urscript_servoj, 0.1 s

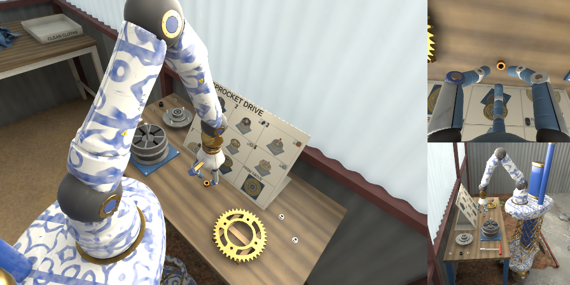R joints 24 32 -12 130 21 20 -86, 345 -199 59, 1 0 -100, 86 52 1, 35, tips 0 -26 146, 22 13 146, -22 13 146. Torso joints 576. Base. Camera -161 -244 756, 69 5 -72, 15 -99 7
servoj([0.4217, 0.5598, -0.2167, 2.2634, 0.3654, 0.3420, -1.4938])
rq_move(191)
set_thumb([0.000, -0.026, 0.146])
set_index([0.022, 0.013, 0.146])
set_middle([-0.022, 0.013, 0.146])
set_torso([0.576])
set_base([0.000, 0.000, 0.0000])

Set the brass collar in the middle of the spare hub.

servoj([0.4264, 0.5678, -0.2068, 2.2671, 0.3655, 0.3252, -1.4913])
set_middle([-0.022, 0.013, 0.147])
